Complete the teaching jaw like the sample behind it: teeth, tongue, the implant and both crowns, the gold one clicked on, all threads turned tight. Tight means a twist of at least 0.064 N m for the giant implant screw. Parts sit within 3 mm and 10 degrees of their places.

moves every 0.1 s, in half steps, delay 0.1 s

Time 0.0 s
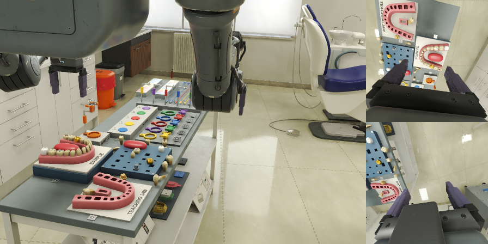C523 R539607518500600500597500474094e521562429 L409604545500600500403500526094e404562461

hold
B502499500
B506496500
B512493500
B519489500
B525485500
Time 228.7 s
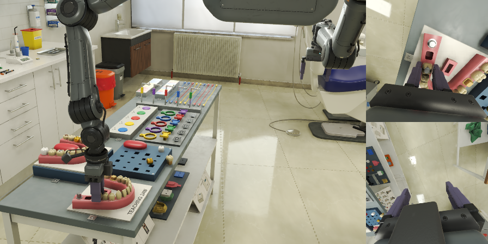C523 R649607627500600500597500475094e631562539 L441671491498600500505500600030e426533523

L507452515500506502500
L521454528502510502507
L541472552507518503500
L556490573510526506500
L567500587510530508500
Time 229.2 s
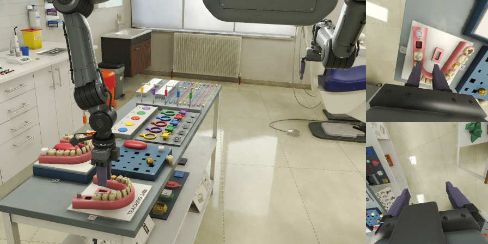C523 R648607627500600500597500475094e631562539 L448661502495600505519496598037e424527528

L568504591509530510500
L568506591509532510500
L570506591509532510500
L569504589507532511500
L567504589507532513500e522536526
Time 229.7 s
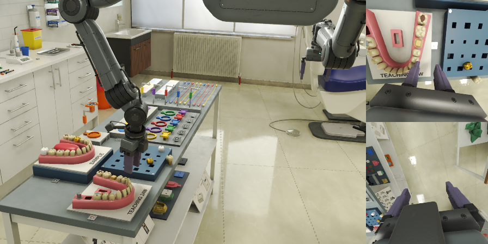C523 R649607627500600500597500475094e631562539 L467662527488598515548492587037e427533532

L568504591507530513500
L570504591507530513500
L567504589505530513500
L567504589505530515500
L562504584505528515500
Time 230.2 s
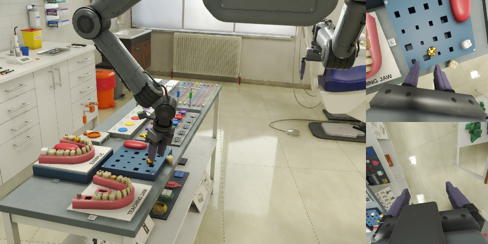C523 R648607627500600500597500475094e631562539 L486664552481595525572496569037e436544540

L556504573505524513500
L539502553502518510500
L524502532501510506500
L511500514500504502500
hold
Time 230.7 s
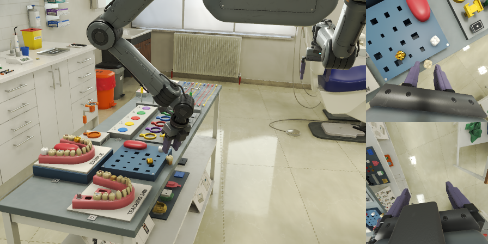C523 R649607627500600500597500475094e631562539 L496664565478593530581500558037e443551544

hold
L498500500
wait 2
L500506502493504495500
L499514504483506489500
L495522505471510482500
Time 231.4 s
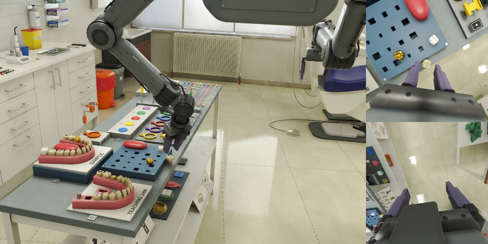C523 R649607627500600500597500475094e631562539 L496665565481594527582500557037e442550543

L495526505464512475500
L495526505465510479500
L497526503472508484500
L500526502485506489500
L500522500495502495496
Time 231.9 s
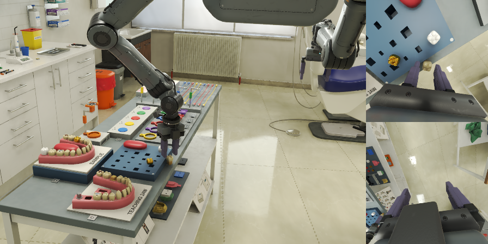C523 R649607627500600500597500475094e631562539 L495672566499600501587500549037e443550544

L500514498
hold
hold
hold
L500500502500500500496
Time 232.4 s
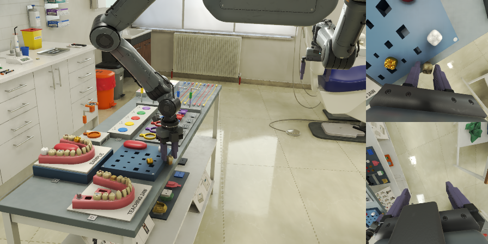C523 R648607627500600500597500475094e631562539 L495675566500600500587500549033e443551544

hold
L502500502500500500496
hold
L500500500502500500496
hold
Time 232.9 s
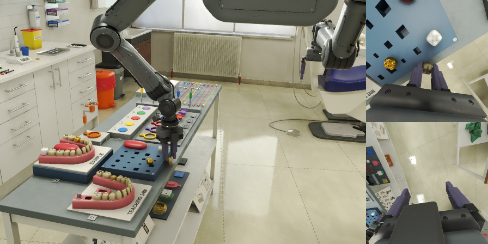C523 R649607627500600500597500475094e631562539 L495675566500600500587500549025e444551544

L500500498500500500496
hold
L500500500500500500506
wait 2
L500482500
L497464497
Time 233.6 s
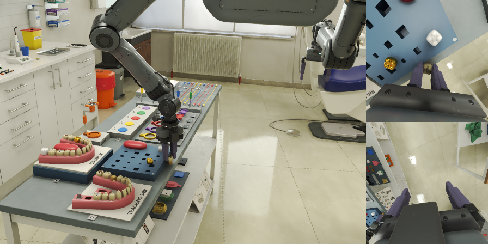C523 R649607627500600500597500475094e631562539 L495674566500600501587500549024e443550544

L487448487500494500500
L477442470498488500500
L457456448498480500500
L441476429500472500500
L432490417500470500500
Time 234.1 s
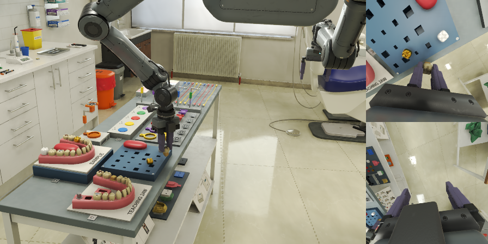C523 R649607627500600500597500475094e631562539 L489662560500600500583500556024e434541542

L430494416500468500500
L430494417500468500500
L431492415500468500500
L432492417500468500500
L430494417500468500500
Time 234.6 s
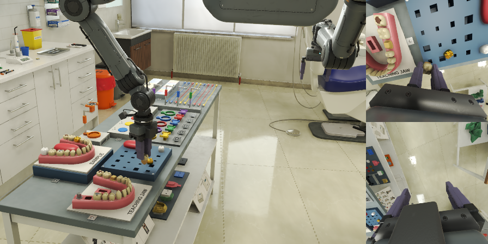C523 R649607627500600500597500475094e631562539 L469659535500600500560500580024e424525534

L430494417502468500500
L430494416502468500500
L431492415500468500500
L430492417500468500500
L432494417500468500500
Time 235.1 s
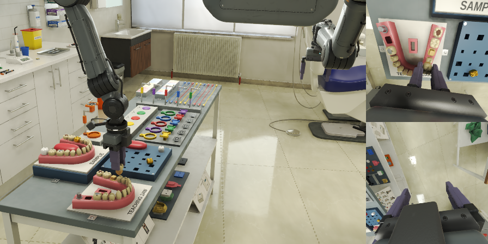C523 R649607627500600500597500475094e631562539 L451658514500600500535500594024e421519530

L434496417500468500500
L440504425500472500500
L449514440500476502500
L471524463498486502500
L488528484498494500500
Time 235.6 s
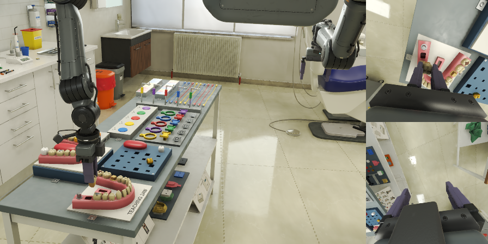C523 R648607627500600500597500475094e631562539 L433659492500600500506500600024e421521522

L498520498
hold
hold
hold
hold
L498508500
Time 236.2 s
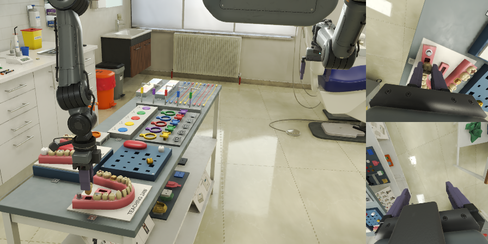C523 R649607627500600500597500475094e631562539 L433662492500600500505500600024e422523521

L498518500500502502500
L500520500
L500518500
L500518500
L500520500
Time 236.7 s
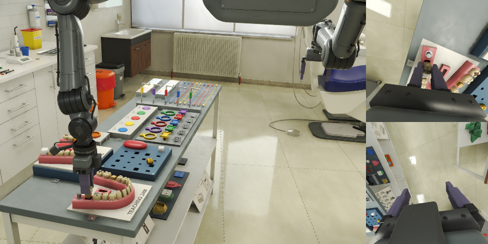C523 R649607627500600500597500475094e631562539 L432666492499600500506500600024e423526519

L500520500
L500520500e508518500
L500512500
L500504500
hold
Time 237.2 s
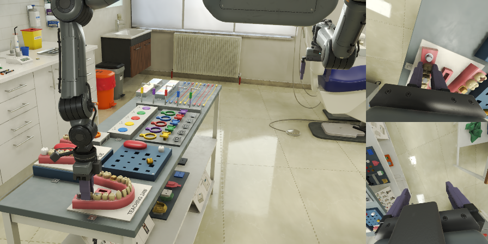C523 R648607627500600500597500475094e631562539 L432671492499600500506500600024e425531518

hold
L500500500500500500510
L500500500500500500507
hold
hold
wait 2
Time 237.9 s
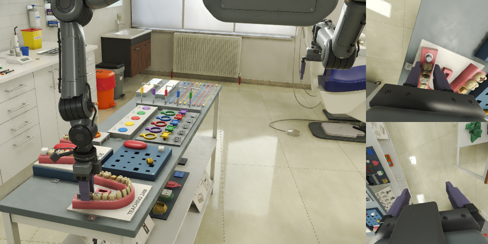C523 R649607627500600500597500475094e631562539 L432671492499600500506500600033e425531518

hold
hold
L500484502
L504470509500500500535
L508470535500502500500
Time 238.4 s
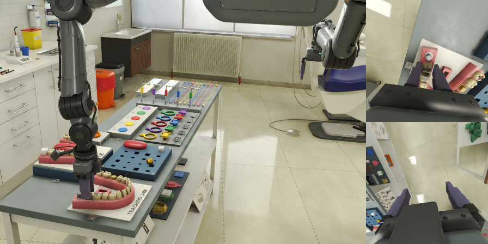C523 R648607627500600500597500475094e631562539 L433668492499600500506500600031e424528520

L514478562
L521488585500504498500
L524496597500506498500
L527498602500506500500
L527498602500506500500
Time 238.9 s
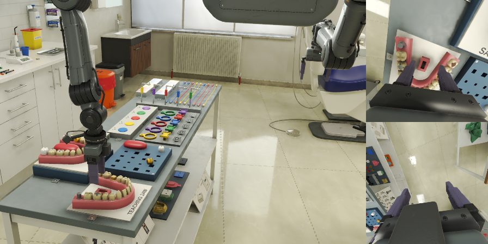C523 R648607627500600500597500475094e631562539 L438664515499600500510500599066e422522529

L525500603500506498500
L527500602500506498500
L527498602500506500500
L525498603500506500500
L525498603502506500500
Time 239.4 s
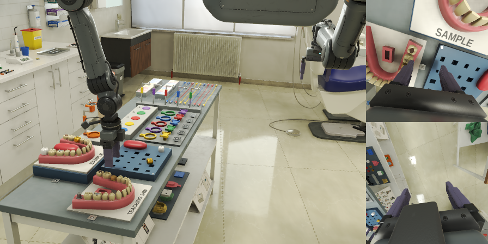C523 R649607627500600500597500475094e631562539 L446664543500600500516500599066e423522536

L525498603502506500500
L527500601500506498500
L527500602500506498500
L527498602500506500500
L527498599500506500500
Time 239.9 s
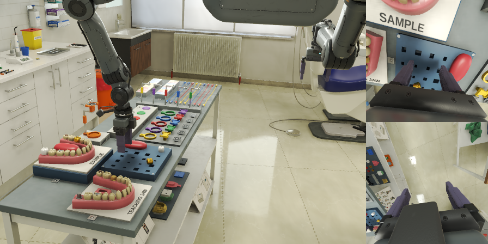C523 R649607627500600500597500475094e631562539 L452664569501600500521499598066e426527540

L523498593500506500500
L521498583500506500500
L516500560
L510500537500502500500
L504500518
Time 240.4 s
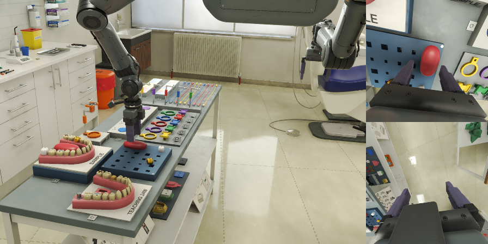C523 R649607627500600500597500475094e631562539 L458663591501600500526499597066e434536548

hold
hold
hold
hold
L500514500
L500528500500500498500
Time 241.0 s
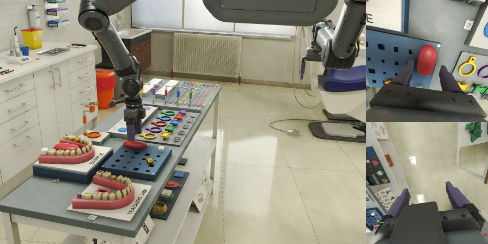C523 R648607627500600500597500475094e631562539 L458664592501600500526499597066e434536549

L502536500
L500536500
L500532500
L500524500
L500514500498500500500
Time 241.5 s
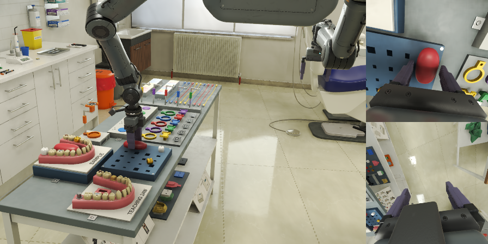C523 R649607627500600500597500475094e631562539 L458673592502600500526499597066e439543549

hold
hold
L498498498500500500497
hold
L500500500
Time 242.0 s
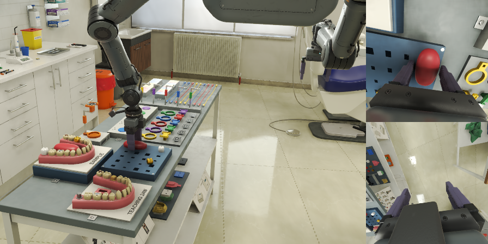C523 R648607627500600500597500475094e631562539 L458674592502600499526500597066e440544550

hold
L500500500500500500497
L500500500
L500500500500500500497
hold
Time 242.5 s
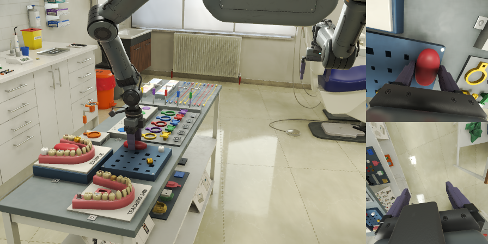C523 R648607627500600500597500475094e631562539 L458674592502600499526500597057e440544550

L500500500500500500497
hold
L500500500500500500497
hold
hold
L500500500500500500497
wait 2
L499482496
L497466488
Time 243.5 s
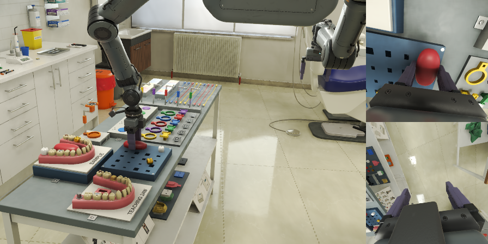C523 R649607627500600500597500475094e631562539 L458672591502600499526500597054e439543549

L489466459e464456486
L485476425
L482484404
L480490394
L477492388500500502500
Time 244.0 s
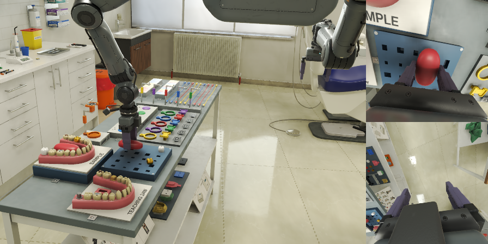C523 R649607627500600500597500475094e631562539 L454666571502600499526500597054e429531542

L476492386
L479492388
L479492390
L477492388
L477492388
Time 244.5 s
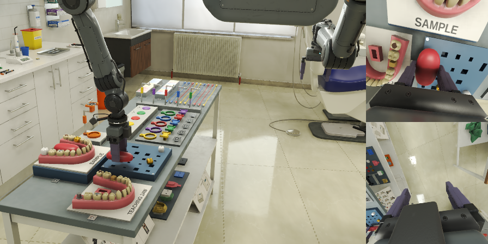C523 R649607627500600500597500475094e631562539 L448664540501600499526500597054e423522535

L477492388500500502500
L477492390
L480492396
L483496405
L487508435
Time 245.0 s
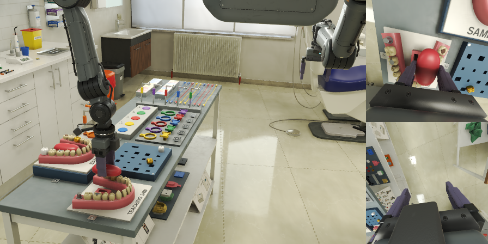C523 R648607627500600500597500475094e631562539 L442662511500600500526500597054e422521529

L492518467
L498514490
hold
hold
hold
hold
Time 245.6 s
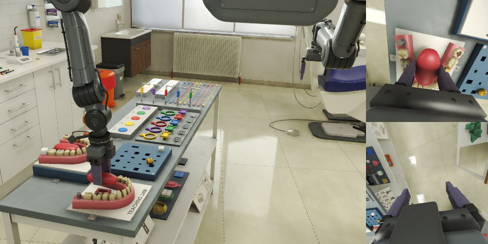C523 R649607627500600500597500475094e631562539 L441665507500600500526500597054e422523526

L500516500500500502500
L500530500
L502530500
L498524502
L498520502
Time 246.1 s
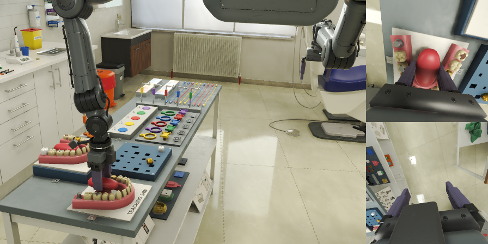C523 R649607627500600500597500475094e631562539 L441670507499600500526500597054e424528524

L500518500
L500516498
L500516500
L500510500
hold
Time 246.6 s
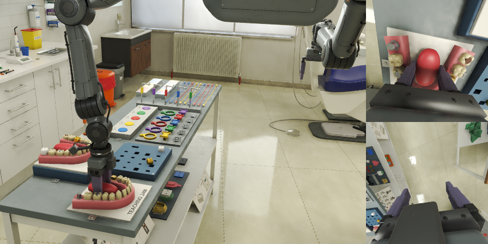C523 R648607627500600500597500475094e631562539 L441675507499600500526500597054e426532523

hold
L502502500500500500506
hold
hold
hold
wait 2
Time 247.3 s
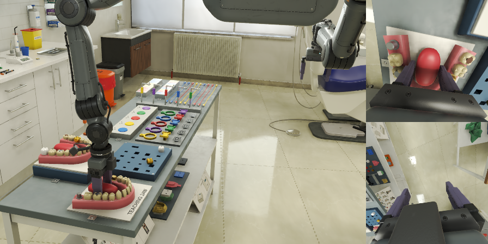C523 R648607627500600500597500475094e631562539 L441675507499600500526500597060e426532522

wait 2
L500482500
L501462504500498500500
L505452513500492500500
L516452527500482500497
L532468550502466500500
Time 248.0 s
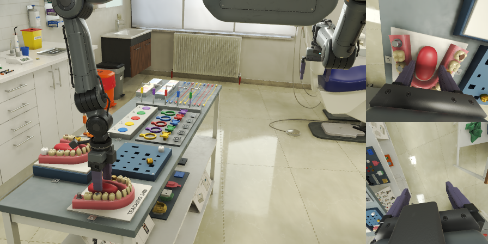C523 R648607627500600500597500475094e631562539 L442667509499600500522500598060e423524526

L543486572502450500500
L553496588500440500500
L556498594500434498497
L559500595500432498500
L558500593500434500497
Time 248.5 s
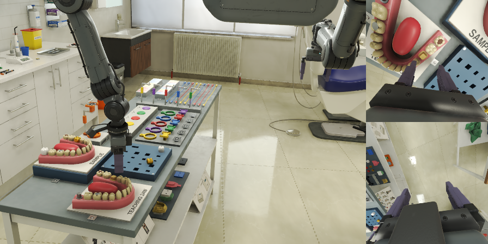C523 R649607627500600500597500475094e631562539 L453664528499600501476499597054e423523531

L559500597500434500500e517532519
L557500598500432500497e519536520
L557500598500432500500
L556500594500432498497
L557500596500432498500
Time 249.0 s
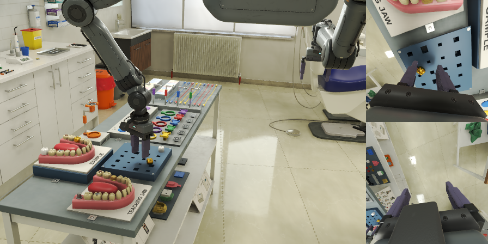C523 R648607627500600500597500475094e631562539 L471664557500600500419500559045e429535535

L556500592500434500497
L551500581500442500500
L542500568498452500497
L528500549498466500500
L517500531500478500497
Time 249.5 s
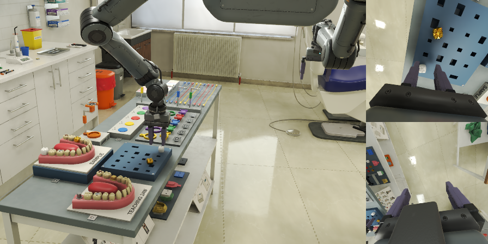C523 R649607627500600500597500475094e631562539 L484664578500600500401500512039e438547539

L507500513
L503500503
L500500500500500500500
hold
hold
L500514500
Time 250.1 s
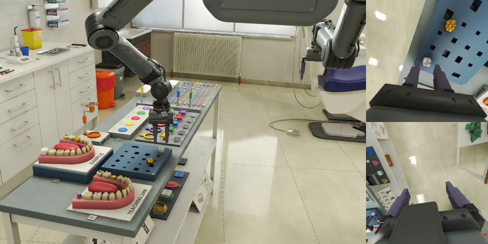C523 R649607627500600500597500475094e631562539 L486663582500600499400500502036e441550540

L500528500
L500536500
L500538500500502500500
L500532502
L500524500
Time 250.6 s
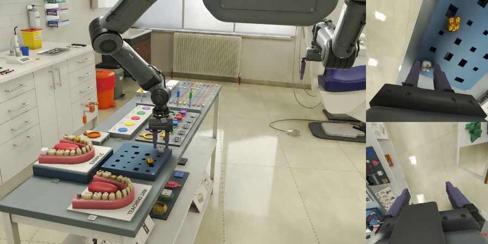C523 R648607627500600500597500475094e631562539 L486671582500600499400500502036e444553540

L500514500
hold
hold
L498498500500500500496
hold
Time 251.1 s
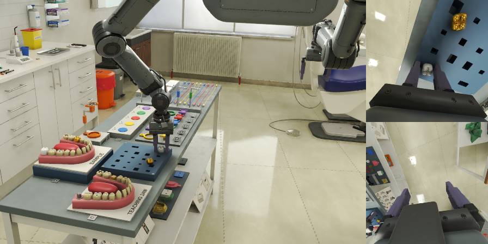C523 R649607627500600500597500475094e631562539 L486674582500600499400500503036e446555540

hold
hold
L500500498500500500496
hold
L500500500500500502496
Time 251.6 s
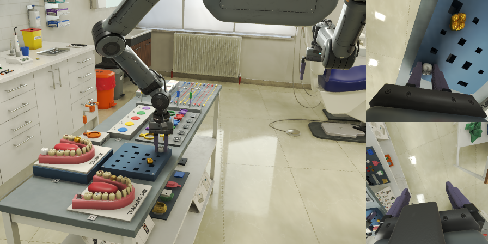C523 R649607627500600500597500475094e631562539 L486674582500600499400500503028e446555540

hold
L500500502500500500496
L500500500
L500500500500500500496
hold
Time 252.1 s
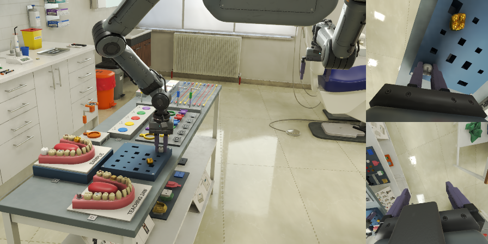C523 R649607627500600500597500475094e631562539 L486674582500600499400500503023e446555540

hold
L497484497
L494466491500504500500
L479466470500516500500
L463478445500528498500
L449490421500538498500e449442483
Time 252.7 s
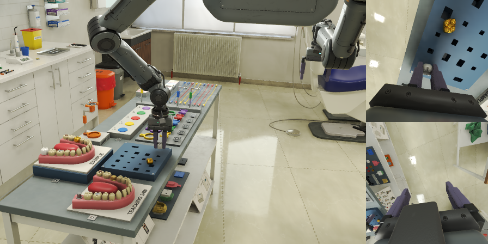C523 R649607627500600500597500475094e631562539 L483668577500600500401500511023e438548537

L441494413500544500500
L438496409500548500500
L438496405500548500500
L438496407502548500500
L438496407500546500500
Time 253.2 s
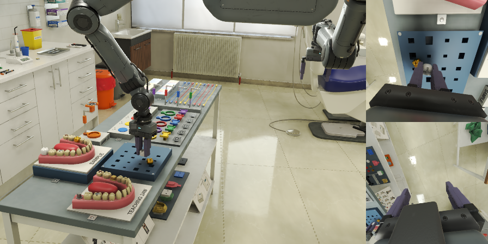C523 R649607627500600500597500475094e631562539 L468667555500600499412500548023e429535534

L438496407500546500500
L438496407500548500500
L438496407500548500500
L438496407500548500500
L438496407500548500500
